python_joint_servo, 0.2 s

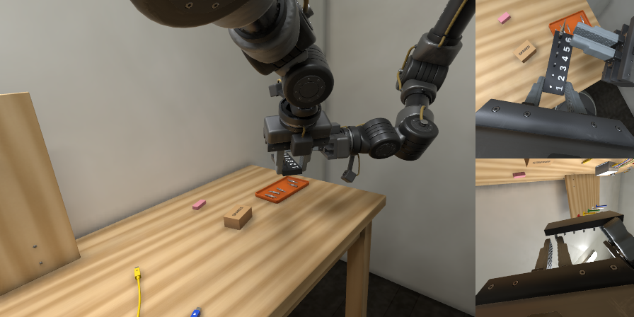R joints 21 31 -95 95 64 -7 32, 477 -111 190, 91 41 0, -41 91 0, 12. L joints 64 18 -99 104 -45 -37 -83, 450 -18 175, 25 -44 -86, -86 -51 0, 39. Torso joints 945. Base. Camera 300 503 369, 44 -85 -30, -90 -43 -9
right.servo_j([0.371, 0.535, -1.662, 1.657, 1.120, -0.116, 0.563])
right.gripper.move(0.012)
left.servo_j([1.113, 0.311, -1.724, 1.822, -0.782, -0.650, -1.449])
left.gripper.move(0.039)
torso.move(0.945)
base.move(0.000, 0.000, 0.000)

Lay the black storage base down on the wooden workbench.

right.servo_j([0.357, 0.607, -1.695, 1.730, 1.160, -0.095, 0.548])
left.servo_j([1.100, 0.342, -1.748, 1.781, -0.708, -0.571, -1.613])
left.gripper.move(0.030)
